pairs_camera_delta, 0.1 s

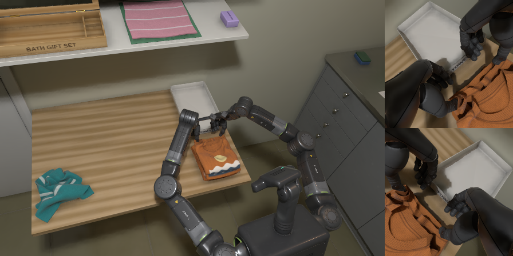R 125 17 1522, -14 83 54, -63 -50 60, 31, tips 15 24 124, 21 70 125, 4 70 125, -13 70 122, -27 72 109. L 24 41 1492, 15 77 63, 5 63 -78, 31, tips 15 -24 124, 21 -69 125, 4 -70 125, -13 -70 122, -28 -72 109. Base. Camera 1244, 9 -63 -77

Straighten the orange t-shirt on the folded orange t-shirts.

R: position x=-3 y=-11 z=+4 rotation rx=+1.0 ry=-0.1 rz=+0.2 grip=+1 thumb thumb_x=+0 thumb_y=+0 thumb_z=+0 index index_x=+0 index_y=+0 index_z=+0 middle middle_x=+0 middle_y=+0 middle_z=+0 ring ring_x=+0 ring_y=+0 ring_z=+0 little little_x=+0 little_y=+0 little_z=+0 | L: position x=-3 y=-11 z=+4 rotation rx=+1.1 ry=-0.4 rz=-0.2 grip=+1 thumb thumb_x=+0 thumb_y=+0 thumb_z=+0 index index_x=+0 index_y=+0 index_z=+0 middle middle_x=+0 middle_y=+0 middle_z=+0 ring ring_x=+0 ring_y=+0 ring_z=+0 little little_x=+0 little_y=+0 little_z=+0 | base forward=+0 left=+0 turn_left=+0.0
